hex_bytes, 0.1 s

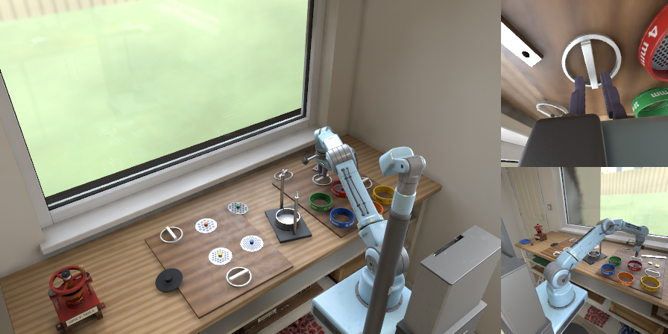R 326 1184 1701, 0 100 0, 57 0 -82, 22. Base. Camera 1241, 0 56 83, 100 1 0

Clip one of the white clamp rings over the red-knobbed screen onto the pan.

81481383F8008007E6B10800800800
